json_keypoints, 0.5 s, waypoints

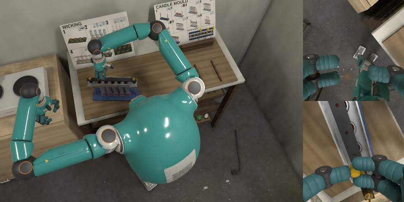R 422 69 1086, 2 2 -100, -64 77 0, 1, tips 0 -11 129, 12 6 130, -12 6 130. L 325 399 1124, 1 0 -100, 49 -87 0, 32, tips 0 25 129, 12 -24 131, -12 -24 131. Base. Camera -369 249 2193, 40 -25 -88, -55 -84 -2
{"right": {"points": [419.5, 67.5, 1205.9, 428.3, 61.4, 1086.0, 415.0, 77.3, 1086.0], "thumb": [0.0, -11.5, 128.6], "index": [11.5, 6.4, 129.7], "middle": [-11.5, 6.5, 129.9]}, "left": {"points": [324.3, 398.9, 1243.8, 337.5, 376.4, 1123.9, 312.4, 421.6, 1123.8], "thumb": [0.0, 24.9, 129.2], "index": [11.5, -24.0, 130.6], "middle": [-11.5, -23.9, 130.5]}, "base": [0.0, 0.0, 0.000]}

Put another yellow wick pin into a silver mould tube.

{"right": {"points": [419.4, 67.8, 1175.6, 428.1, 61.9, 1055.7, 415.2, 77.3, 1055.7], "thumb": [0.0, -7.6, 126.8], "index": [11.5, 2.9, 128.0], "middle": [-11.5, 3.0, 128.2]}, "left": {"points": [324.2, 398.9, 1243.9, 337.5, 376.4, 1124.0, 312.4, 421.6, 1123.9], "thumb": [0.0, 25.7, 129.1], "index": [11.5, -23.9, 130.7], "middle": [-11.5, -24.6, 130.8]}, "base": [-0.1, -0.2, 0.000]}
